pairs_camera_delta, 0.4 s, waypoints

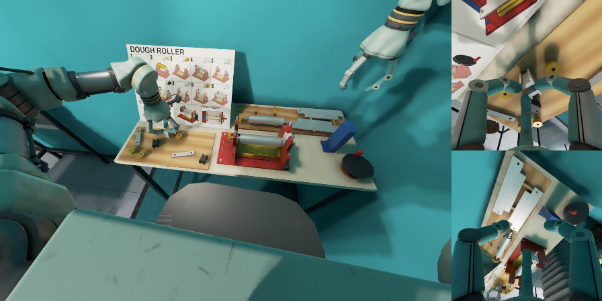R 419 -219 490, 0 56 83, -12 82 -56, 66, tips 0 -41 147, 36 21 146, -36 20 146. L -247 -83 631, 0 57 82, 94 27 -19, 21, tips 0 22 133, 13 -10 131, -13 -9 130. Base. Camera 511, 0 -56 -83

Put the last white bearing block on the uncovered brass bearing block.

R: position x=+0 y=+0 z=+0 grip=+1 thumb thumb_x=+0 thumb_y=+1 thumb_z=+0 index index_x=+0 index_y=+0 index_z=+0 middle middle_x=+0 middle_y=+0 middle_z=+0 | L: position x=+25 y=-14 z=-31 rotation rx=-0.1 ry=-0.2 rz=-1.1 grip=-15 thumb thumb_x=+0 thumb_y=-6 thumb_z=-3 index index_x=-1 index_y=+5 index_z=-2 middle middle_x=+0 middle_y=+4 middle_z=+0 | base forward=+0 left=+0 turn_left=+0.0
